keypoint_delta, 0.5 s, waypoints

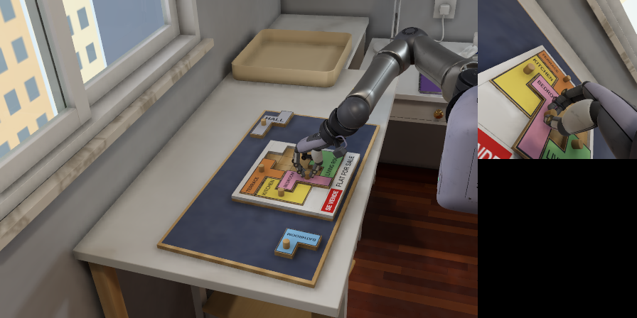R 113 733 1057, -2 100 1, -90 -2 43, 7, tips 13 30 104, 19 49 104, 5 51 105, -8 31 52. Base. Camera 786, -4 54 84, 100 7 0

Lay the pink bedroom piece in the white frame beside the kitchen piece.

R501504500493499503506499497t501511496i499495498m500493497r500500500
